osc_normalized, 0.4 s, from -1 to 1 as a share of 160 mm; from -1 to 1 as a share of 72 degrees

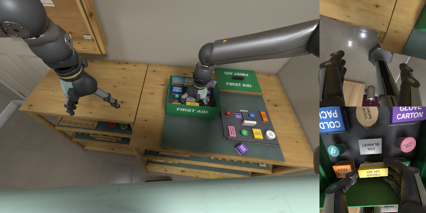R 542 -194 931, 0 1 -100, -16 -99 -1, 64, tips 0 -40 145, 23 33 146, 0 41 147, -23 33 146. L 409 210 1141, 0 0 -100, 0 -100 0, 126, tips 0 76 145, 23 -74 147, 0 -74 147, -23 -74 147. Base. Camera 127 -3 1549, 55 -3 -84, -4 -100 0

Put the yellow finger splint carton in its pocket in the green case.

[0.000, -0.003, -0.020, 0.000, 0.000, 0.000, 0.23, 0.000, 0.043, -0.006, 0.000, -0.022, 0.000, 0.000, -0.017, -0.002, 0.000, -0.022, 0.000, 0.000, 0.000, 0.000, 0.000, 0.000, 0.000, -1.00, 0.000, 0.000, 0.000, 0.000, 0.000, 0.000, 0.000, 0.000, 0.000, 0.000, 0.000, 0.000, 0.000, 0.000, 0.000]
